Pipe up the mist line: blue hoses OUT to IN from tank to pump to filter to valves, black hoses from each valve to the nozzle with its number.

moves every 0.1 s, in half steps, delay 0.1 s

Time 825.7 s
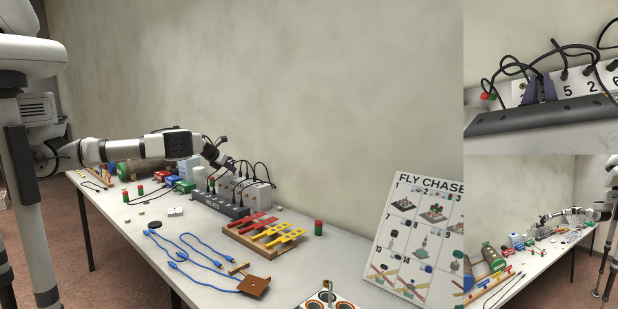C512 R498592583561563548561500421013e459539466

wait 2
R500522500496500504500
R498532500
R498542498495500507500
R498548498495500509500e501510508
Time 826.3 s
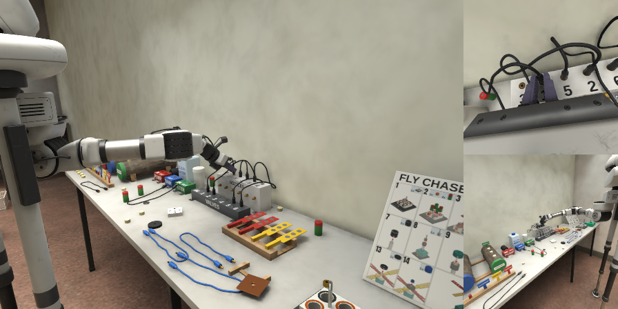C512 R498593583561564547561500421013e459540467

R498554498493500509500
R498556498491500509500
R498558498
R498552498
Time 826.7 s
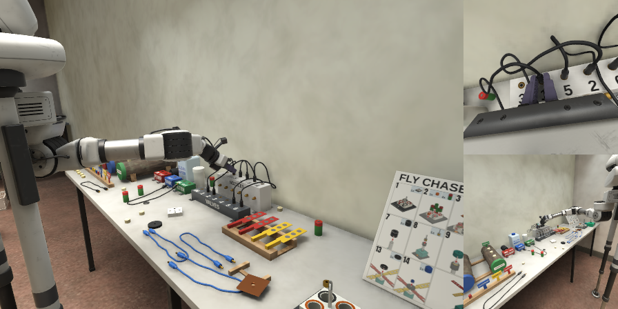C512 R498594583561564548562500421013e459540467

R498532498495500509500
R500518500497500506500
R500506500496500504500
R500498500498500502500
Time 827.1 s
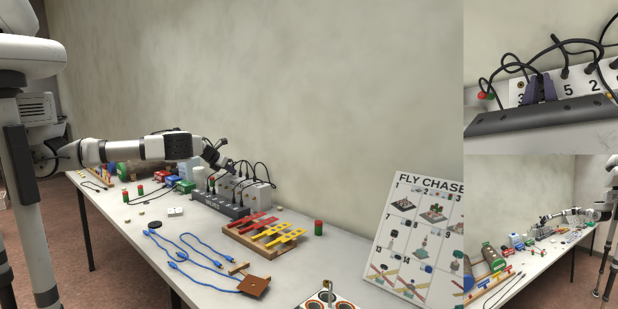C512 R498594583560564548562500421013e459540466

R498496500
hold
hold
R498496500500500500515
R500498500
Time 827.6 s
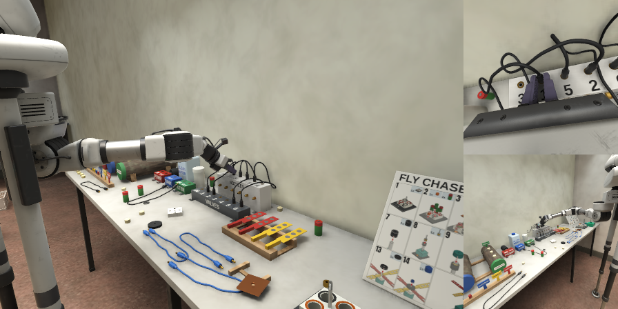C512 R498594583560565547562500421013e459540466

hold
hold
hold
R498498496500500500506
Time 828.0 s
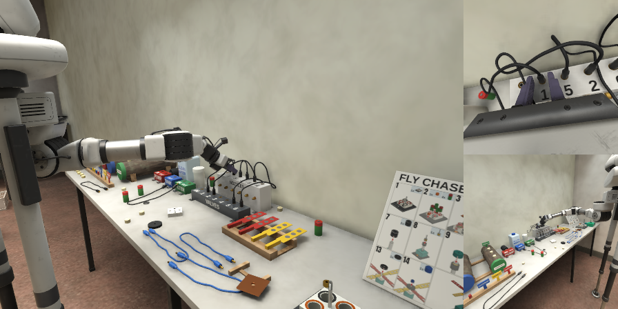C512 R498594583560564547562500421028e459540466

R484484488e501480490
R467464476498498500500
R447448458496492504500
R435442447495484507500
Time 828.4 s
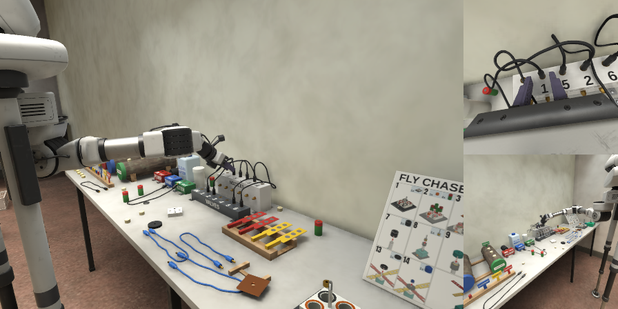C512 R492588579558565548563500423034e459534461

R433448445491474509500e495448424
R438458451489468511500e490446433
R447470458487464512500
R453476463485462512500
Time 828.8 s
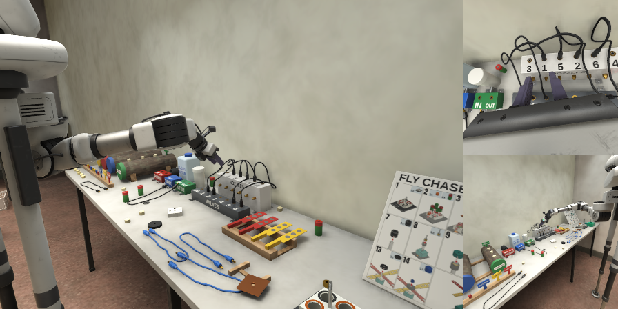C512 R480579569544572554578500437034e458525447

R460480468485460512500
R465480472485462510500
R467482474485462508500
R467484476483462508500
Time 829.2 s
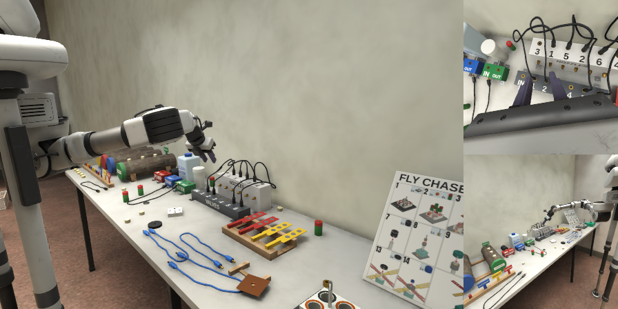C512 R472575562524580555592500460034e456521440

R467484476483462506500e497494488
R467484476482462504500e497492492
R467484474482462504500
R467484476482462504500
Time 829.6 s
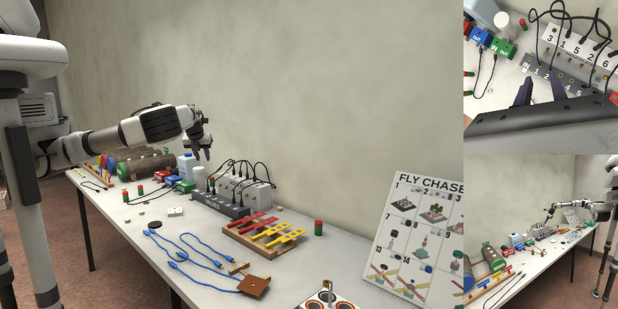C512 R465571557507587549599500485034e456520438

R465484478482462502500
R461486480484462500500
R459488481482462498500e500488516
R460488485482464498500e501484522
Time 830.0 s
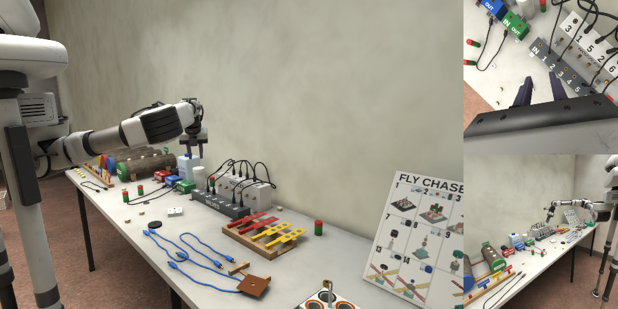C512 R458568553496592538599500512034e456519440

R459490491483464496500e499480528
R457494497483462496500
R456498503483462494500
R457500511483462494500
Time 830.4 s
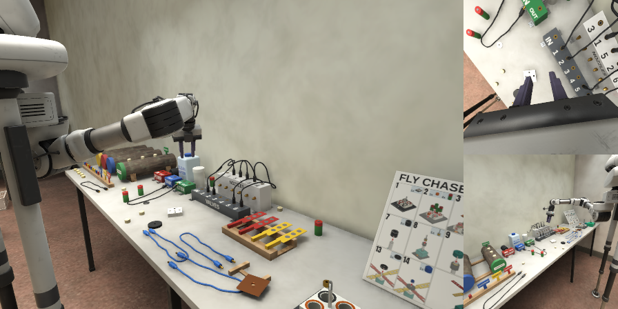C512 R449567552490596525593500537034e456516447

R458504517483464492500
R460506521485464492500e497484561
R465510526485462490500
R467512528487462489500
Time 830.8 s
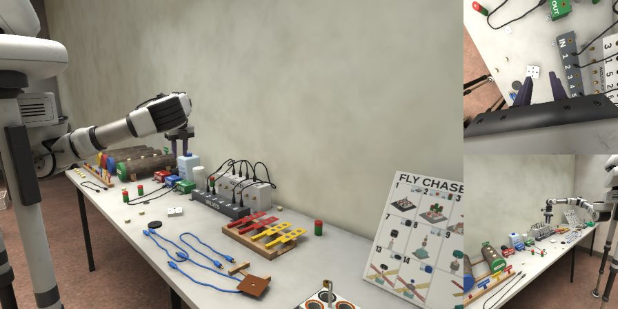C512 R441568556491599512580500560034e456514459

R471512531489464489500
R475512529489466489500
R481510526491472491500
R484508520493480493500
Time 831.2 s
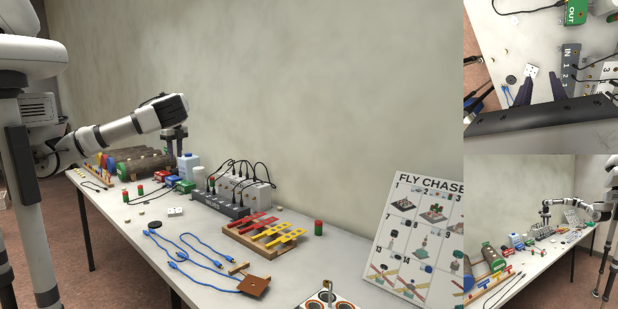C512 R436570562497600502563500577034e454514471

R493506511497490494500
R496502504500496498500
R500500500
hold
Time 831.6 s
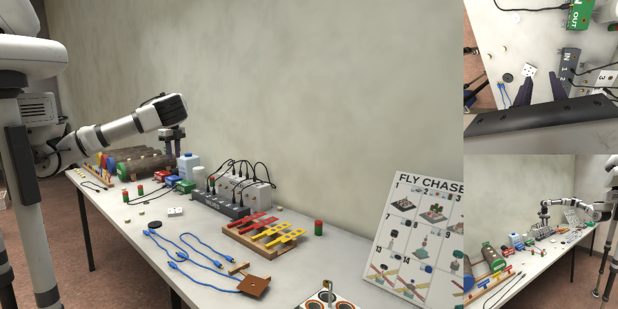C512 R435571563499600501559500580034e454514474

hold
R495502507498492496500e495494513
R490506515495484493500
R483510526493474489500
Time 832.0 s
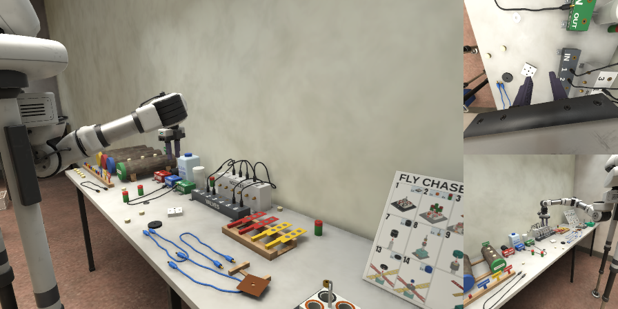C512 R434571564501600500555500583034e453513476

R479514531492468487500
R476516533494466487500e482494550
R476514533494464485500e479492549
R478514533494464485500e479494547
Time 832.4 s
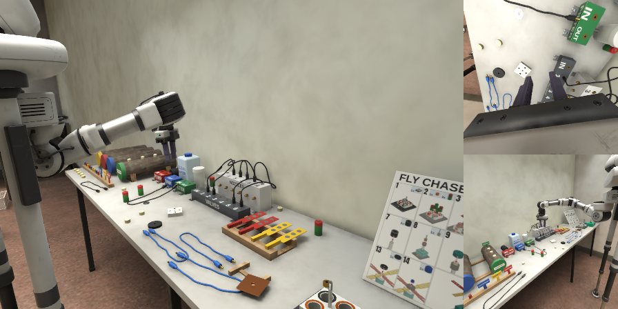C512 R430574571511599496534500594034e450513486

R478514533496464484500e479498547
R478514533498466484500
R476514533498464484500
R476514533498464484500
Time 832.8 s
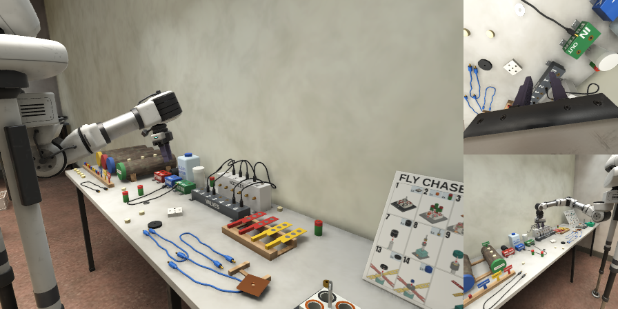C512 R425577578523597498510500599034e446512495

R476514533500464484500
R476514533502466484500e479494531
R478514533502466484500
R478514533502464484500
